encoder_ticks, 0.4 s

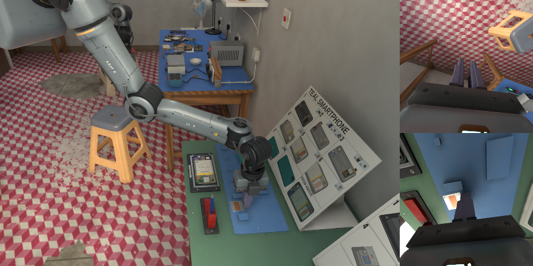R joints 13 16 68 63 40 -81 31, 204 -695 15, 0 0 -100, 64 -76 0, 0. L joints 74 18 -102 85 -72 -13 119, 455 70 137, -1 0 -100, 62 79 -1, 15. Torso joints 588. Base. Camera -405 -905 721, 68 44 -58, 56 -83 3
2195,2230,2824,2765,2504,1131,2403,0,2891,2251,889,3015,1229,1897,3396,15,588,0,0,2048

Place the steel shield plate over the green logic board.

2183,2211,2826,2794,2513,1124,2399,4,2891,2252,889,3016,1229,1897,3397,15,588,0,0,2048
